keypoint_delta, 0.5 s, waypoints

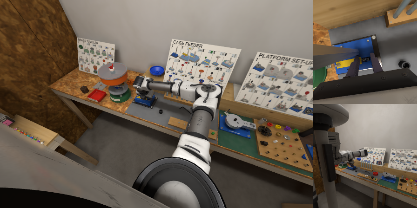R -61 619 577, 14 92 35, 93 0 -37, 32. Base. Camera 674, 0 77 64, 100 0 0

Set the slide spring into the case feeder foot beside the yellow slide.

R503481489496500502504500498 B500500500
